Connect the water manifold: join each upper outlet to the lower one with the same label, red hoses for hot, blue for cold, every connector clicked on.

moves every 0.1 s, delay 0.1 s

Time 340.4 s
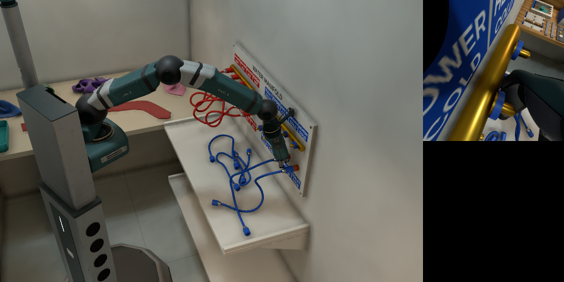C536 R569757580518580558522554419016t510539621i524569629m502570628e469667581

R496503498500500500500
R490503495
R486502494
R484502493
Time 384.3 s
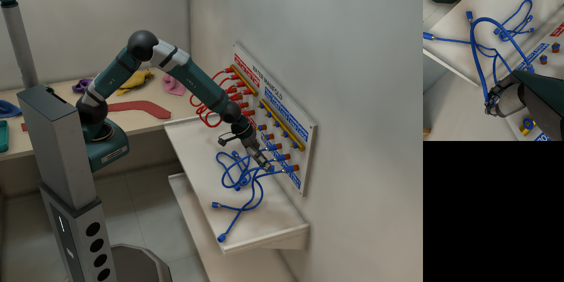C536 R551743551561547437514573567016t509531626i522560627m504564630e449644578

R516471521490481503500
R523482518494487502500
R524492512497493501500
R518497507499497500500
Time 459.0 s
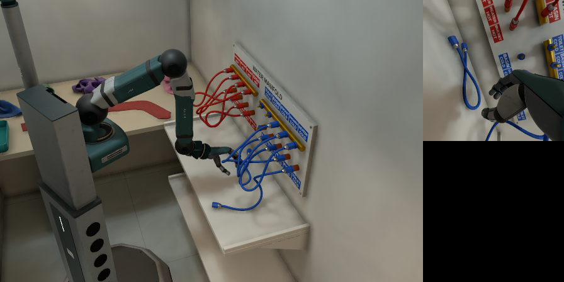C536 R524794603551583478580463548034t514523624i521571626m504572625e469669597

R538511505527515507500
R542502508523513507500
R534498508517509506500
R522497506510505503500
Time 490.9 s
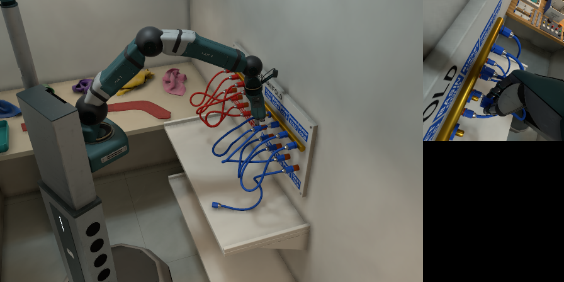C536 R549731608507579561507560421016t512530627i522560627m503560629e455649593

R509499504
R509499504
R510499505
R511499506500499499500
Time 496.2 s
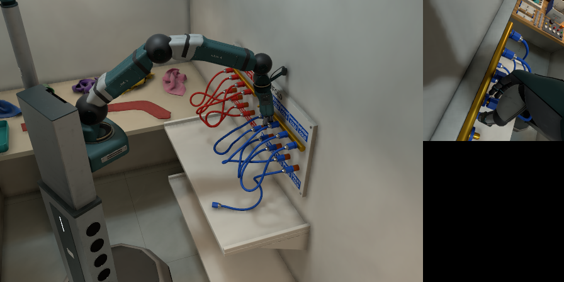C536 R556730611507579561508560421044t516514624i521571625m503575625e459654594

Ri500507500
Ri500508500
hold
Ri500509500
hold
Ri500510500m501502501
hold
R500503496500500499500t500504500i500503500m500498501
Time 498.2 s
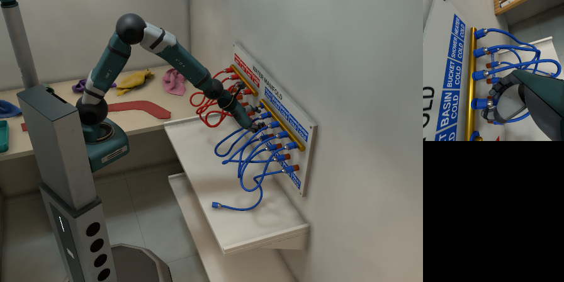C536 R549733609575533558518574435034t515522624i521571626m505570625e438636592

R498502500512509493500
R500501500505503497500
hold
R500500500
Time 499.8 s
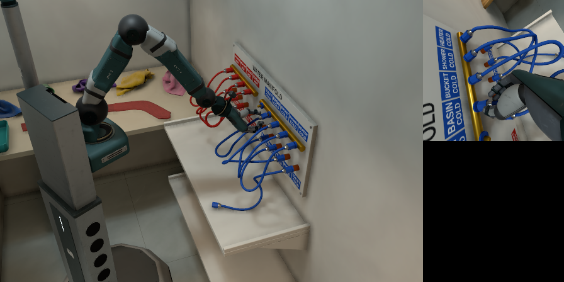C536 R548733608585513551519582447015t515532625i521562625m504561625e439637593

Rt504531489i499484493m501480488
Rt504535485i498481490
Rt504537483i498480489m501481488
Ri498480488
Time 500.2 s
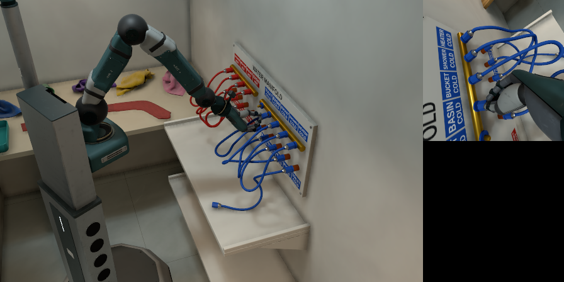C536 R548733608585513551519582447004t516536625i522552623m505559624e439637593

Rt502537483
Rt502537482
hold
hold
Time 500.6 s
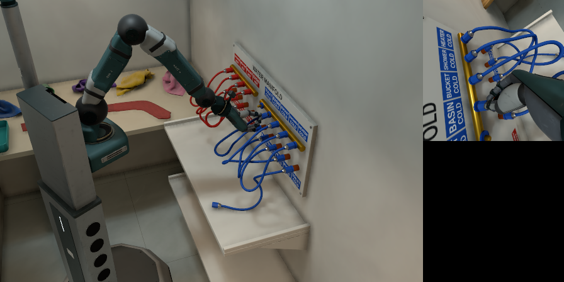C536 R548732608585513551520582447003t516537625i521552623m502558624e439637593

hold
R503502501
R506502502
R508501503
R510501504
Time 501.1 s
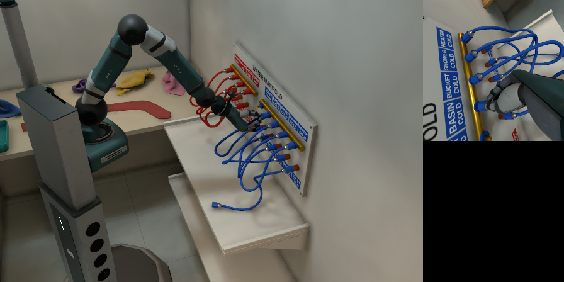C536 R548732608585513551519583447003t516538625i520552623m502558624e439637593

R512501504500500501500
R513501505
Rt504536482i500488494
Ri499483490
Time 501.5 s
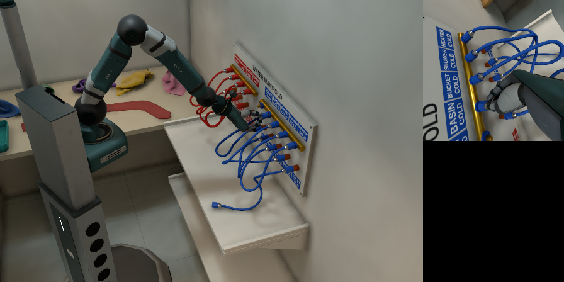C536 R549732608585513551519583447001t516538625i521550622m502559624e440637593

Rt503535482i497481488
R512503503i498491495
Ri499496498
Rt501535482i499498499
hold
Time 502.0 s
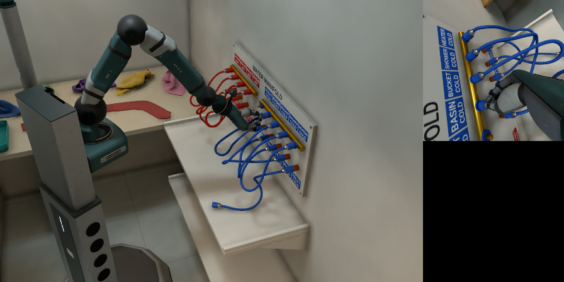C536 R549732609585513551519583447000t517540625i521547620m502559624e440637593

R512502503
R512500503
hold
hold
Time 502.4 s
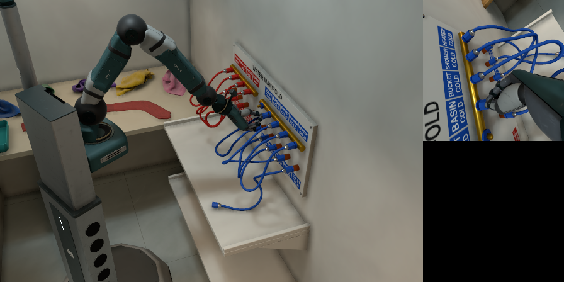C536 R549731609585514551519583447000t516540624i521548621m501560624e439637593

hold
hold
R512499503
R512497503
hold
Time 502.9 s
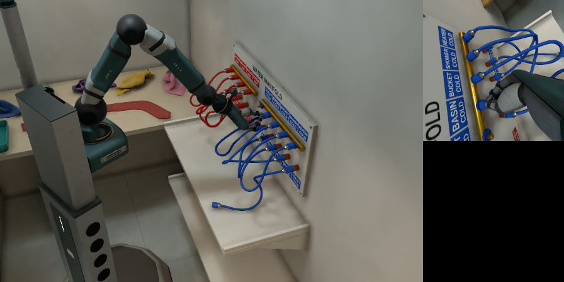C536 R549731609585514551518583447000t516541624i521549621m501561624e439637593

hold
R509499502
hold
hold
R507502501t499493499i501513504m503501502
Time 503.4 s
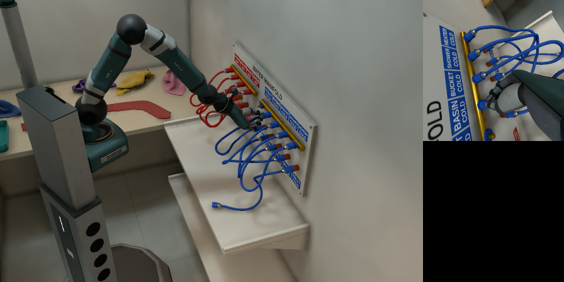C536 R550731609584515551518583447000t516541624i521549621m501561623e439637593

R504504500t498486500m503502503
R502506500t498485499m503502502
R500506500t497487500i500512504m503501501
R499504500t499497500i499506502m501500500
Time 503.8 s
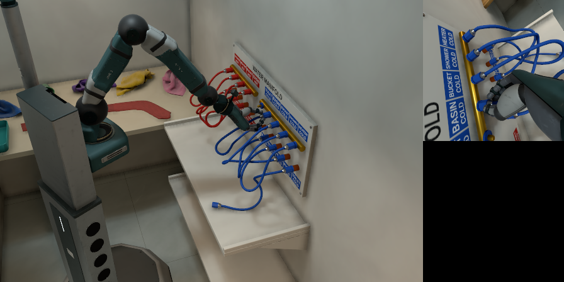C536 R550732609585514551519583447018t515529624i522560625m504563626e439637593

R498501498t500503501i499501501
Rt501505501i500499500m499500500
Rt501504500m499500499
Rt501503500
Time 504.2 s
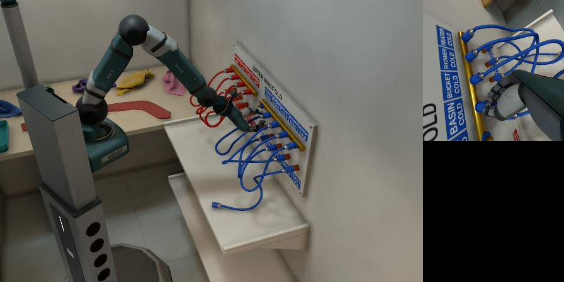C536 R549733608585514551519583447019t515529625i521563626m504563625e440637593

Rt501504500
Rt500494500i500509500m500509500
Rt500492499
R500500501t501491499
Rt500496499
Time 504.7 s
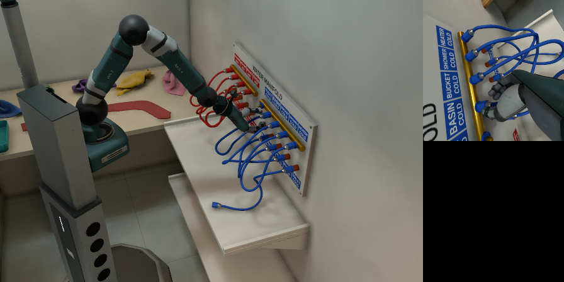C536 R549733608585514551519583447032t515524624i522570626m504570625e440637593

Rt500499500
Rt500501500
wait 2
R496497495499500500500
R489492485499502500500
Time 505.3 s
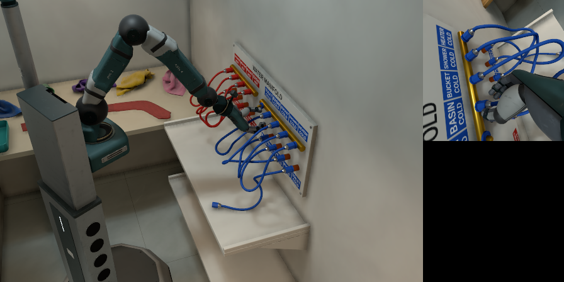C536 R549732608585514551519582447035t515522624i522572626m504572625e439637593

R477486484494499500500
R463483492486491500500
R458487507479483500500
R462496521476477500500
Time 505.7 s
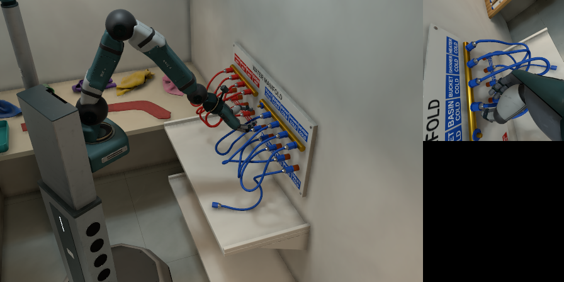C536 R538727604581521555523575438035t515522624i522572626m504572625e430632591

R468507521474476500500
R470516506472477500500
R471523485471480500500
R473529465471484500500
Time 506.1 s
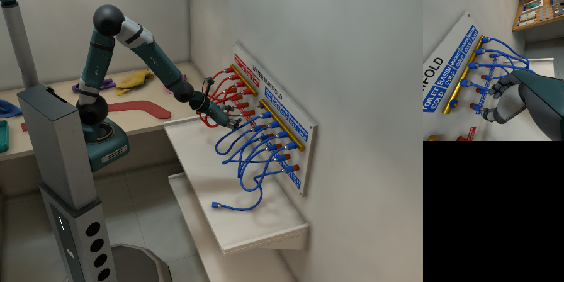C536 R523732609560545566547547425035t515522624i522572626m504572625e421628591

R477533453472487501500
R478534448473489503500
R478535448473489504500
R479537449472488504500
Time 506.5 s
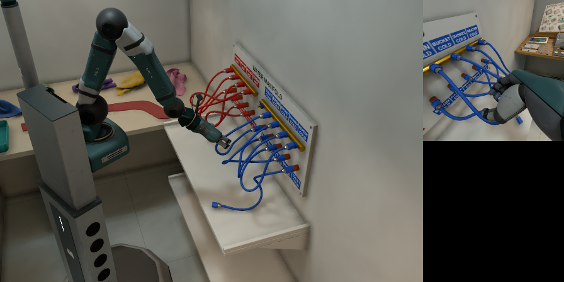C536 R512746589547571553560517422035t515522624i522572626m504572625e424629587

R486544456472486503500
R495551467471482501500
R504558480470479499500
R511561492470477497500
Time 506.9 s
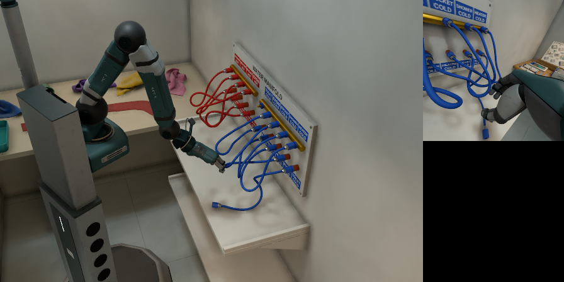C536 R508767573536589528577489437035t515522624i522572626m504572625e439637579

R514560500472478496500
R515557504473479496500
R513549504477483496500
R510537504483487497500
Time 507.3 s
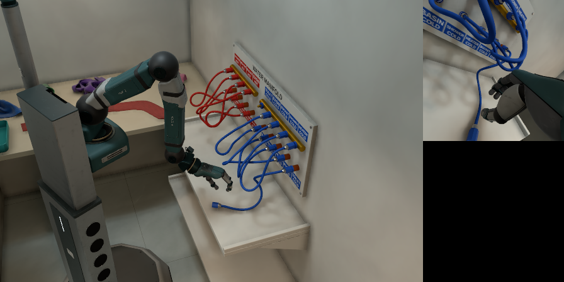C536 R513791572536593502590466473035t515522624i522572626m504572625e464661575

R506522503490492498500
R502509502495497499500
hold
R500500500
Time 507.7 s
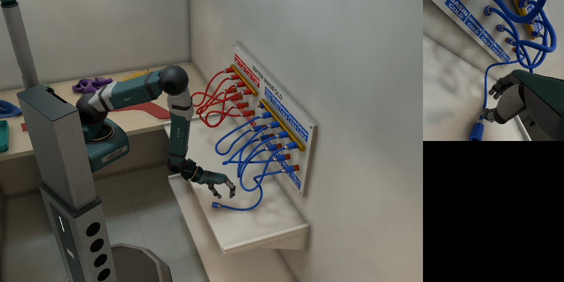C536 R515800572538592493591461486035t515522624i522572626m504572625e471674575

hold
hold
hold
R501499502500500500500
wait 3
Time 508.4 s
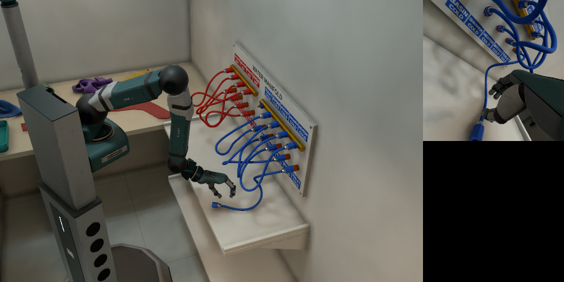C536 R516799573538592494591461486035t515522624i522572626m504572625e471674576

R499514501501500500500
R499526501
R499525493500502499500
R499515482500504499500
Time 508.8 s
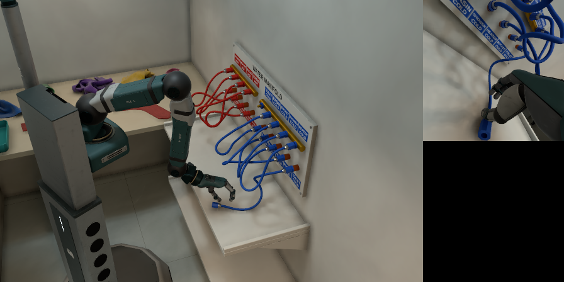C536 R516807572539592494591461485035t515522624i522572626m504572625e474682575

R498507473500506500500
R499502469500507500500
R501500467500507500500
R503500467500507500500t499499501
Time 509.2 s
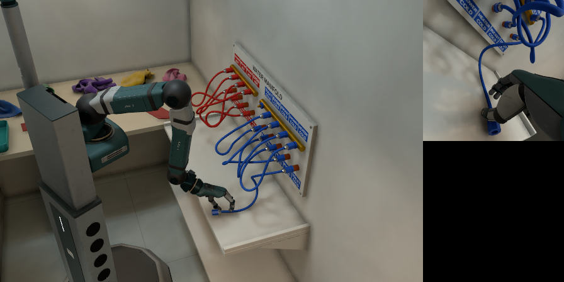C536 R515809561538592491589461477034t516523624i522572626m504572625e474683569

R505500467500507500500
R507500467500506500500
R509497469500506500500t498499500
R509492473500505500500
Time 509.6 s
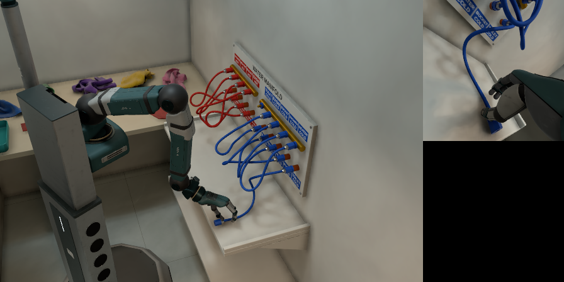C536 R518809548537592487587461469034t516523625i521572626m504572625e471683561

R506482483t499500500
R502474493
R499481498t501500500
R499492500
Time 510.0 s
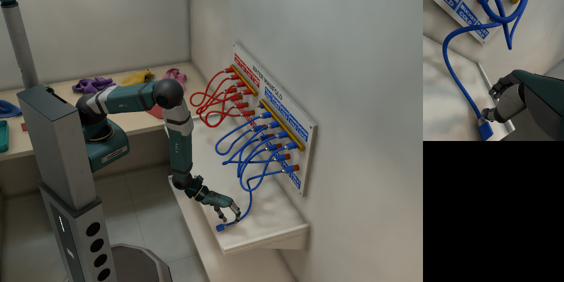C536 R520801542536592486585461466035t514522625i522572626m504572625e468677559

hold
hold
R500500500
hold
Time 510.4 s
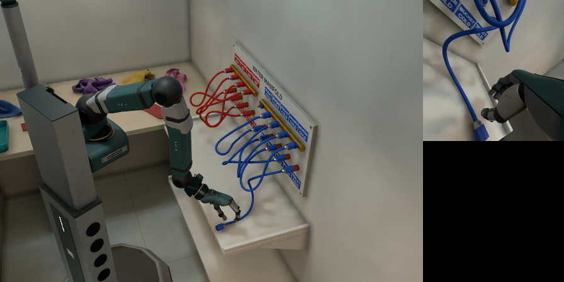C536 R520800542536592486585461466035t515522625i522572626m504572625e467675559

hold
hold
R490501496509507500500t500503500i500497500m500498500
R480502492519515499500t500504499i500496499m500499500
R475502491523519499500t501512497i499491498m500496499
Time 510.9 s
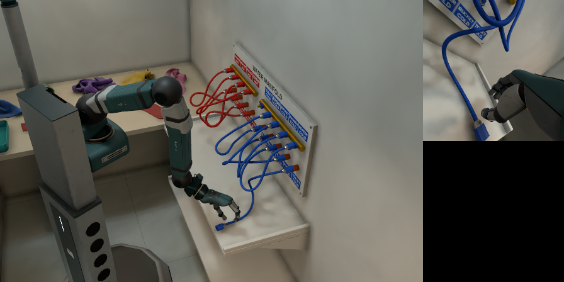C536 R518800542536593489584463461034t515522625i521571626m504571625e467674558

R476502491523520499500t500504499i499496499m500499500
R478503492520518499500t501509498i500494499m500497499
R480502493517516499500t499495502i500504501m500500501
R485502494513513500500
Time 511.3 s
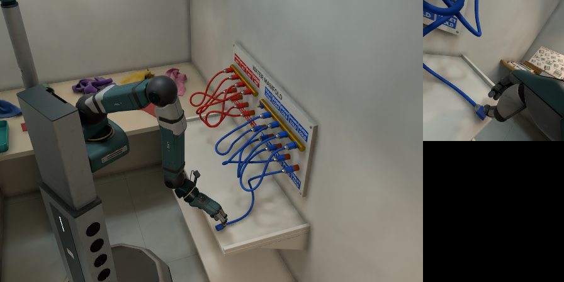C536 R509801539537592509568479430021t516530623i521564624m504569625e463672554

R489501495509509500500
R494501497504505500500
hold
Rt500499500
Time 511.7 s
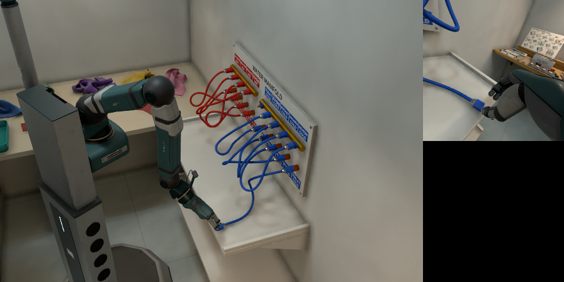C536 R504802538540590516558489419028t515526625i521568625m504569626e462671552

R500500500500500500500
R502501501
R511510505500497501500
R519519509500495501500
R517520509500496501500
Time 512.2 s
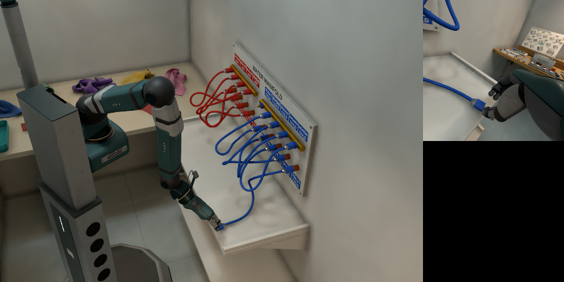C536 R506803538539590517559490420029t515525625i521568625m504569626e463672552

R509516505
R503509502500499500500
hold
hold
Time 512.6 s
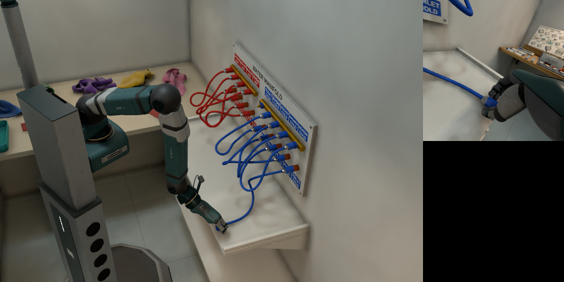C536 R510810541538591519562490422029t515525625i521568625m504569626e466678553

hold
Rt500513500i500489500m500487500
hold
Ri500489500m500486499
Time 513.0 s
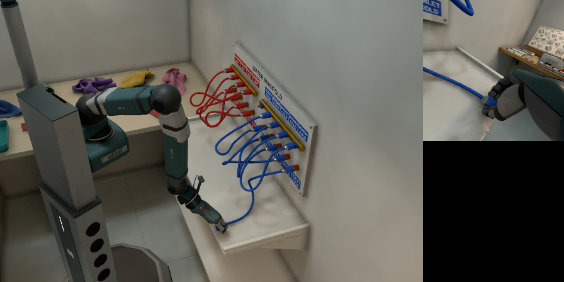C536 R511810541538591518562490422020t515529625i521564626m504563626e466679553

Rt501515498i500488499m500485497
Rt502523494i500488498m500484495
Rt503531490i500484496
Rt502533489
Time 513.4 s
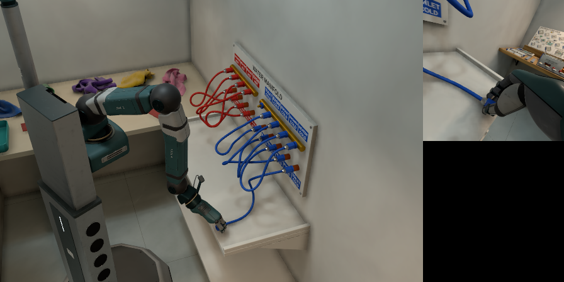C536 R511809541538591518562490422016t515528627i522561628m503559628e466678553

Rt501535488
Rt499537486
hold
hold
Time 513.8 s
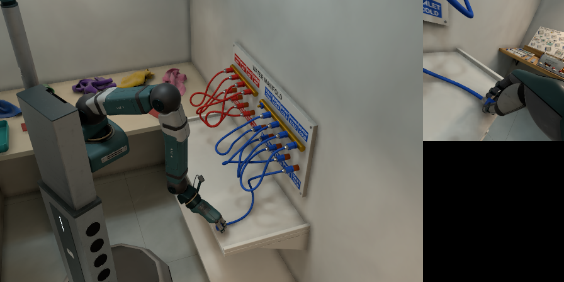C536 R511809541538591518562490422014t515531627i524560628m502560628e466678553

hold
R502494499497496505500
R506485498494491510500
R511478498491485515500
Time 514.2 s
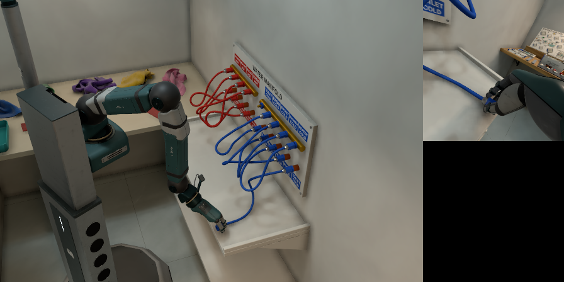C536 R511808540533593517565490425014t513532626i524561628m502562629e466677554

R513479499490480518500
R514486499489477519500
R514493498490476519500
R514497498491475519500
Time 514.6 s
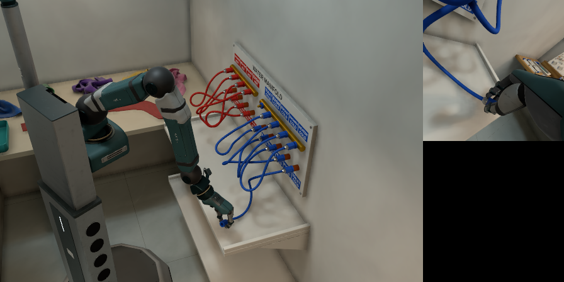C536 R515801539505600508585500448014t512533626i524561628m502563630e461666558

R514497499492474518500
R513498499493474517500
R513498499494473517500
R513499499494472516500
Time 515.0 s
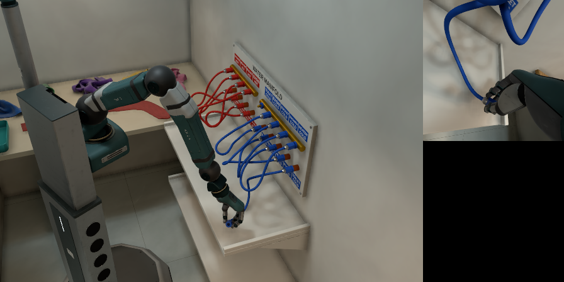C536 R520800538478597493596520482014t512533626i524561628m502563630e462666560

R512502499495472515500
R511508499497474514500
R509514499498476513500
R507517499499481510500
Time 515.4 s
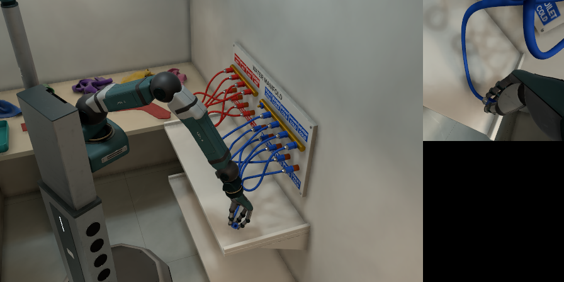C536 R525803537463589473588543521014t512533626i524561628m502563630e468674560

R505517500499487506500
R502511500500493503500
hold
hold
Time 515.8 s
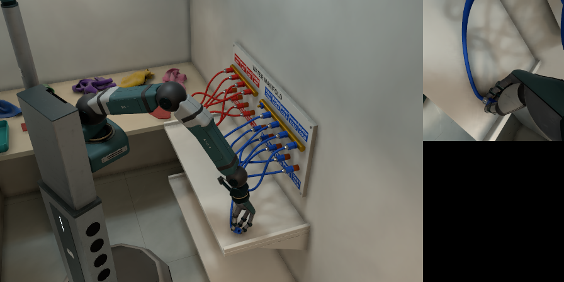C536 R526807536461586468582548531014t512533626i524561628m502563630e470680560

hold
hold
hold
hold
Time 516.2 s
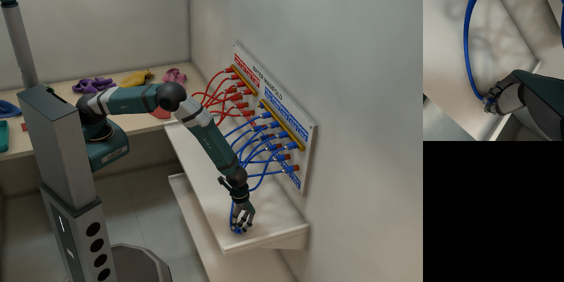C536 R526807536461586468582548531014t512533626i524561628m502563630e470680560

hold
R500501499t503505499i498486496m502483493
Rt502502499i499493498m501492497
Rt500501500i500501500m500501500
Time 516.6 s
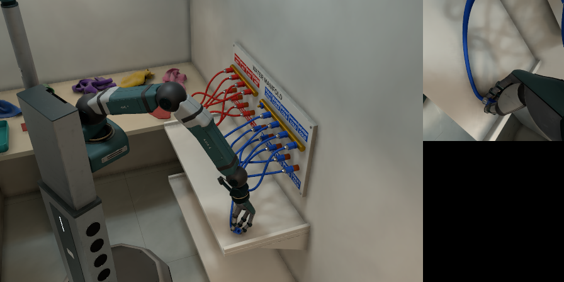C536 R526807536461586468582548531015t513530627i524558627m502560629e470680560

Rt499503499i500506500m500507501
Rt499501499i500507500m500508500
Rt501494498i500510499m501510498
Rt502486498i498516498m502514496
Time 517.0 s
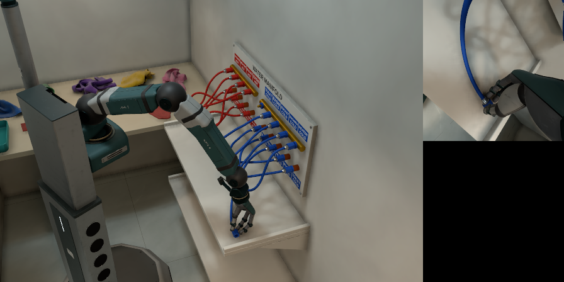C536 R526808536461586468582548531023t512529626i524565627m502568629e470681560

Rt502489499i498511499m502509497
Rt502494499i498506499m501503498
Ri499500500
Rt501501500m500498500
